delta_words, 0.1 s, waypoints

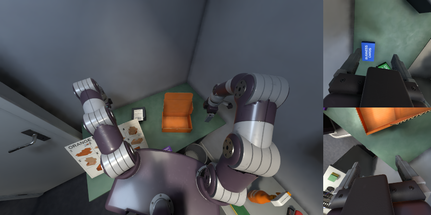R 305 623 390, 0 100 -1, 17 1 99, 94. L -427 748 506, 1 100 0, 50 0 -86, 82. Base. Head 12 54. Camera 1658, 0 81 58, 100 0 0

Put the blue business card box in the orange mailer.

R tipaway 0 open 1 L left 56 down 40 near 5 tipaway 1 ccw 3 tipleft 1 B500500500 E498499
